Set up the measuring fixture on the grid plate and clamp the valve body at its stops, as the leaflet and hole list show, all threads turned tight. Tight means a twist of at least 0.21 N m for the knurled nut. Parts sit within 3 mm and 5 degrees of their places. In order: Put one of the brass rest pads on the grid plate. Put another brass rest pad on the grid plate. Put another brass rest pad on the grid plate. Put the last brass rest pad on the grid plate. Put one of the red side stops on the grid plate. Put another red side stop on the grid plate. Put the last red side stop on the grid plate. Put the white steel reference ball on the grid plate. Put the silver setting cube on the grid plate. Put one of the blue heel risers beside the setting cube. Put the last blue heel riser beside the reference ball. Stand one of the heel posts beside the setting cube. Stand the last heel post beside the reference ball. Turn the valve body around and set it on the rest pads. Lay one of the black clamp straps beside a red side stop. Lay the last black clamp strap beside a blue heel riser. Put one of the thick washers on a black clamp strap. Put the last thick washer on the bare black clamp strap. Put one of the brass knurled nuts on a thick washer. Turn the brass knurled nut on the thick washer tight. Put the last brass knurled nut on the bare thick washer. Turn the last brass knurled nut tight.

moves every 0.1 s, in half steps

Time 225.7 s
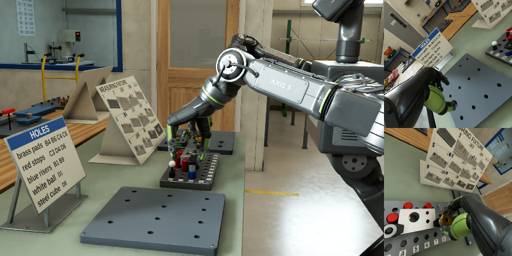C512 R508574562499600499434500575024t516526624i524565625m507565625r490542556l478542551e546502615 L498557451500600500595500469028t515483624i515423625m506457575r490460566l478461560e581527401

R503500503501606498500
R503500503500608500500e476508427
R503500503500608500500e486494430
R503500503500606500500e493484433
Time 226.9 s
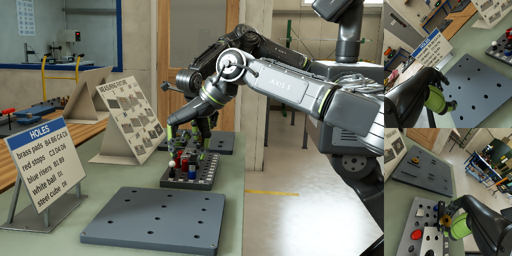C512 R508574562500600499553500585024t516525624i524564625m506565625r490543556l478542551e544495587 L498557451500600500595500469028t515483624i515423625m506457575r490460566l478461560e581528401

R502498501500498500500t502512498i499495499m500496499
R502500501500492500500t501505499i500498499m500498499e497506503
R502500501500470500500t500499500i500501500m500501500e495512520
R504500502500446500500t500497500i500503500m500503500e498508528
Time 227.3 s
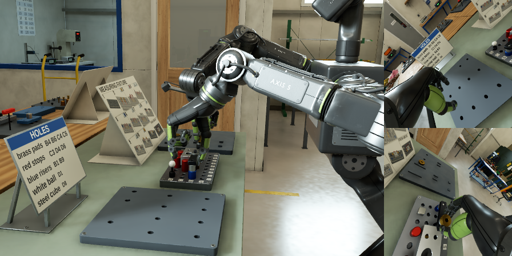C512 R508575562500600500539500592027t517524624i524566625m506566625r490543556l478542551e543496589 L498557451500600500595500469028t515483624i515423625m506457575r490460566l478461560e581527401

R504500502500420500500t499496500i500504500m500504500
R502498501499398502500
R504496502500388500500e518478552
R504496500500386500500t499500500i500502500m500502500r500498504l500499502e513502577
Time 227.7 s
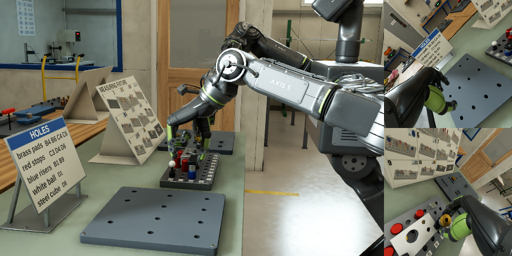C512 R508575562501600500465501594033t516521624i524569625m506570625r490543556l478541551e546492598 L499557451500600500595500469028t515483624i515423625m506457575r490460566l478461560e582528401

R502498501499384502500l500498505e516514591
R501500503499386502500r500498507l500499504
R501498503501386503500t500501500i500501500m501501500
R504498502502386501500r500500504l500500502e546506596
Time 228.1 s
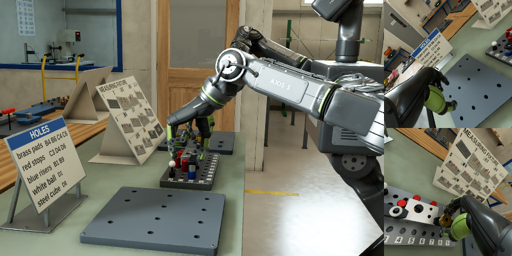C512 R508575562500600500406500534034t515522624i524571625m506571625r490540563l478540556e551495618 L498557451500600500595500469028t515483624i515423625m506457575r490460566l478461560e581527401

R504498502500388500500r500500502
R501498503500392500500r500500502e551518585
R500498504499408502500r500500502l501500502
R498496504497424501500
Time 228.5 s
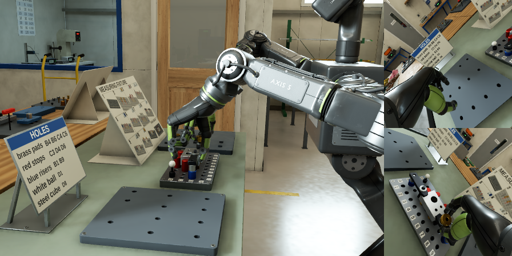C512 R508575562500600500408500462034t515522624i524571625m507572625r490540566l478540558e561498635 L499557451500600500595500469028t515483624i515423625m506457575r490460566l478461560e582528401

R501498503498432499500
R501500503500436500500l500499501
R499498502499438502500e503540523
R499496502499438502500e496572529
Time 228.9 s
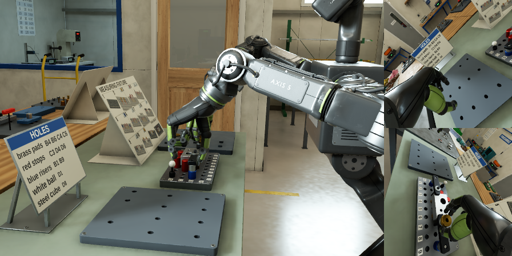C512 R508574562500600500435500424034t515522624i524571625m507572625r490541566l479539559e563503641 L498557451500600500595500469028t515483624i515423625m506457575r490460566l478461560e582528401

R500498504500436500500e489590524
R500500504500428500500e481600509
R501498503500420500500e471608491
R504498502500410500500e459592470
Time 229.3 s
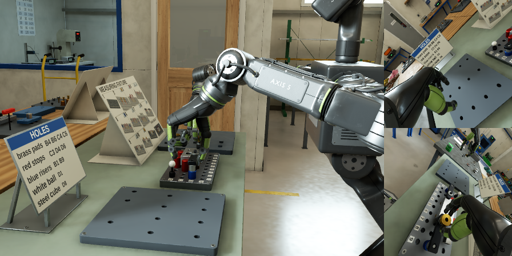C512 R508575563501600500485500401034t515522624i524571625m507572625r490541566l478539559e559523643 L498557451500600500595500469028t515483624i515423625m506457575r490460566l478461560e582527401

R501498503502398501500
R502500501502388501500
R503498499499384502500e438500414
R503498499500384500500
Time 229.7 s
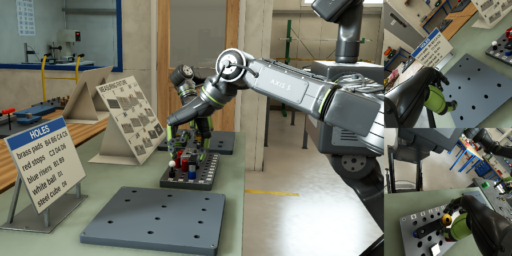C512 R508575563500600499562499422034t515522624i524571625m507572625r490541566l478539559e548531629 L498557451500600500595500469028t515483624i515423625m506457575r490460566l478461560e582528401

R500496500504384502500e447482399
R502498501504386502500e456464399
R501498503504384502500e469438404
R501498503503386503500e479438416
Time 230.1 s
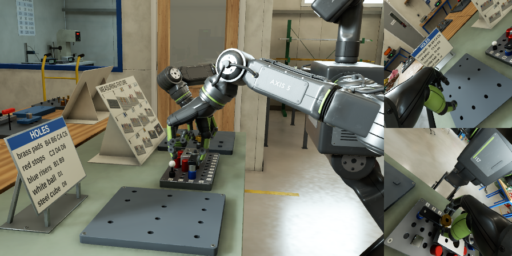C512 R508575562501600499600499496034t515522624i524571625m507572625r490541566l478539559e539524609 L498557451500600500595500469028t515483624i515423625m506457575r490460566l478461560e582528401

R501494503503386503500e488440426
R500496504504388502500e497448444
R500496504504410502500
R501498503502436501500e503478484
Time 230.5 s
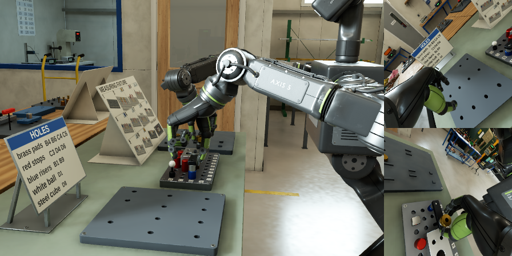C512 R508575562501600500577500563034t515522624i524571625m507572625r490541566l478539559e538514598 L498557451500600500595500469028t515483624i515423625m506457575r490460566l478461560e582527401

R501498503502462501500
R501496503501480503500
hold
R502498501500498500500
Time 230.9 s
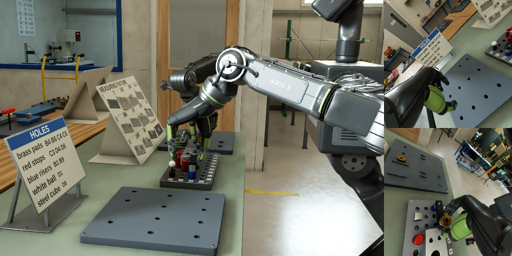C512 R508575562500600500568500574034t515522624i524571625m507572625r490541566l478539559e539512597 L498557451500600500595500469028t515483624i515423625m506457575r490460566l478461560e582527401

hold
hold
Rt500505500i499495500m500496500
R504498502500502500500
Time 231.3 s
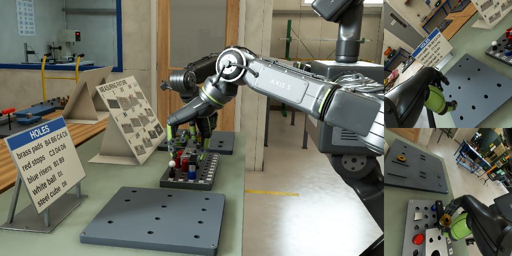C512 R508575562500600500568500573030t515524625i524569625m507570625r490541566l478539559e539512597 L498557451500600500595500469028t515483624i515423625m506457575r490460566l478461560e582527401

Rt500505500i500495500m500496500
R503498503500502500500t500499500i500495500m500496501
R503498503499504502500i500499500m500496501
R504500502499508502500t500505499i500498500m500499500
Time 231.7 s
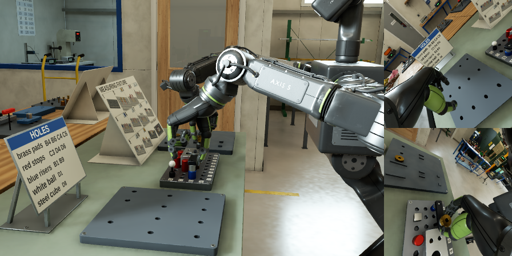C512 R508575562500600500570500572028t515523625i524566626m507566626r490541566l478539559e539512597 L498557451500600500595500469028t515483624i515423625m506457575r490460566l478461560e582527401

R502500501500526500500t501513497i499497499m499498498r500500498l500501498
R502498501498550499500t501518496i499494498m499496497r500500497l501500497
R503498503498578499500i499493498m500494497l501501497e501514516
R503498503499602502500r500500497l501501498
